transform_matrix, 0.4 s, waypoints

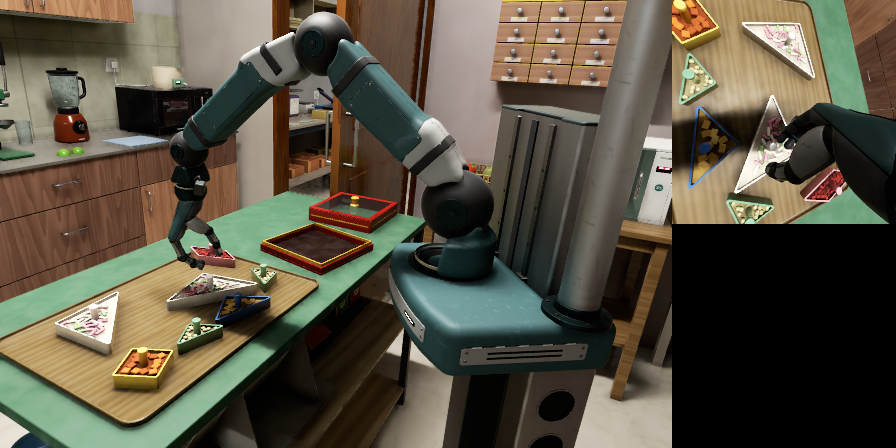R 501 -257 100, -57 -2 -82, 82 -1 -57, 34, tips 15 22 124, 21 71 125, 4 71 125. Base. Camera 354 680 519, -13 -93 -34, -99 12 4
matrix: -0.002 0.820 -0.573 0.501 1.000 -0.010 -0.018 -0.257 -0.020 -0.573 -0.819 0.100; gripper: 0.034; thumb: 0.015 0.022 0.124; index: 0.021 0.071 0.125; middle: 0.004 0.071 0.125
base: 0.000 0.000 0.000

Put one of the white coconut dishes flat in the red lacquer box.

matrix: -0.001 0.823 -0.568 0.503 1.000 -0.013 -0.021 -0.260 -0.024 -0.568 -0.822 0.071; gripper: 0.022; thumb: 0.015 0.028 0.124; index: 0.021 0.065 0.125; middle: 0.004 0.065 0.125
base: 0.000 0.000 0.001
